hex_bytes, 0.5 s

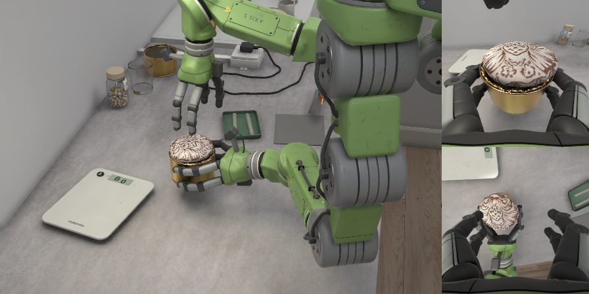R -63 755 1308, -4 100 1, 44 1 90, 109, tips 19 -62 147, 18 63 146, -18 63 146, -18 -62 147. L -79 860 1264, -87 26 42, 44 0 90, 93, tips 18 57 147, 18 -52 147, -18 -53 147, -18 56 147. Camera 1711, -1 54 84, 100 2 0

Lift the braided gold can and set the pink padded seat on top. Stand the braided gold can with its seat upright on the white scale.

808C8D78080080080021B8008008008008008008008008008008008008786779E28BC7F87CE62D800800800800800800800800800800800800
